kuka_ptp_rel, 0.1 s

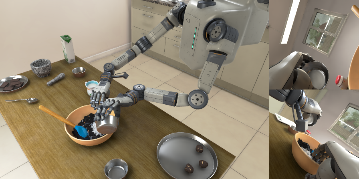R joints 43 13 -52 48 114 -36 -82, 550 37 68, 20 46 -87, 43 75 50, 52, tips 15 13 124, 21 80 126, 4 80 125, -12 81 121, -28 83 109. L joints 24 22 -46 83 -63 -76 68, 559 253 170, 50 72 -47, -66 -4 -75, 82, tips 15 1 124, 21 -96 125, 4 -96 125, -12 -90 121, -27 -91 108. Torso joints 613. Camera 611 830 732, -23 -79 -58, -96 27 1

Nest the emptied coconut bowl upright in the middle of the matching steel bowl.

R: GRIP(52.1)
L: PTP_REL {A1 -0.65, A2 0.71, A3 2.12, A4 1.14, A5 2.36, A6 0.47, A7 1.51}
L: GRIP(67.1)
